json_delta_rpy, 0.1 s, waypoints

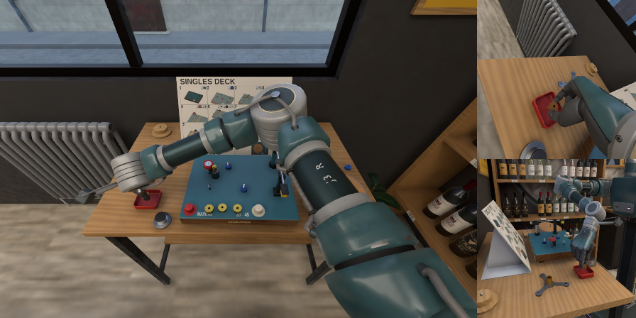R 534 173 844, 0 -1 -100, 94 35 0, 7, tips 15 32 125, 15 62 125, 7 45 63, -10 42 56, -22 42 51. Base. Camera 132 -22 1345, 68 -18 -71, -26 -97 0

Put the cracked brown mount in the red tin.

{"arm": {"position": {"x": 2.8, "y": 0.5, "z": -8.9}, "rotation": {"roll": 0.0, "pitch": -0.2, "yaw": -0.4}, "grip": 0.00, "thumb": {"thumb_x": 0.0, "thumb_y": 8.4, "thumb_z": -2.1}, "index": {"index_x": 1.1, "index_y": -8.0, "index_z": -1.9}, "middle": {"middle_x": 0.0, "middle_y": 0.0, "middle_z": -0.1}, "ring": {"ring_x": 0.7, "ring_y": -0.6, "ring_z": 1.2}, "little": {"little_x": 0.6, "little_y": -0.6, "little_z": 0.5}}, "base": {"forward": 0.4, "left": -0.1, "turn_left": 0.0}}
